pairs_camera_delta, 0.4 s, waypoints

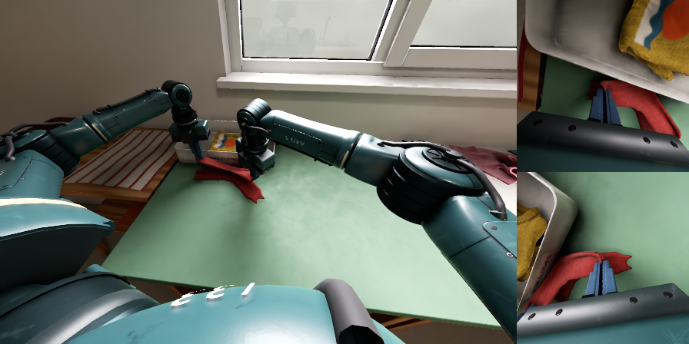R -11 7 538, -2 60 80, 66 61 -44, 3. L -208 -57 605, 6 74 67, 100 -6 -2, 3. Base. Head 22 42. Camera 435, 0 -74 -67

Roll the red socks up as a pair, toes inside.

R: position x=-3 y=+26 z=+5 rotation rx=-1.7 ry=-0.3 rz=+0.4 grip=+3 | L: position x=-2 y=+26 z=+8 rotation rx=+0.0 ry=+0.0 rz=-0.1 grip=+1 | base forward=+0 left=+0 turn_left=+0.0 | head pan=-0.1 tilt=+0.0
